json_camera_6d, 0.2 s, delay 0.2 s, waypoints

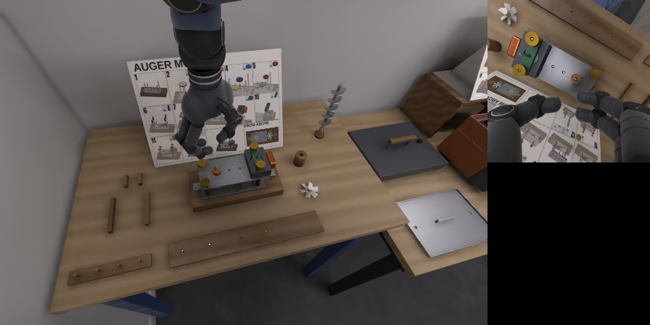R -75 -44 566, -3 60 80, -78 48 -39, 23, tips 0 -23 159, 15 22 160, -15 22 160. Base. Camera 588, 4 -60 -80
{"arm": {"position": [-0.075, -0.044, 0.566], "rotation": [0.620, 0.636, -0.460, -0.784, 0.481, -0.392], "gripper": 0.023, "thumb": [0.000, -0.023, 0.159], "index": [0.015, 0.022, 0.160], "middle": [-0.015, 0.022, 0.160]}, "base": [0.000, 0.000, 0.000]}

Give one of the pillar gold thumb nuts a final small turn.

{"arm": {"position": [-0.109, -0.014, 0.594], "rotation": [0.860, 0.427, -0.281, -0.510, 0.677, -0.530], "gripper": 0.024, "thumb": [0.000, -0.024, 0.158], "index": [0.015, 0.022, 0.160], "middle": [-0.015, 0.021, 0.160]}, "base": [0.000, 0.000, 0.000]}
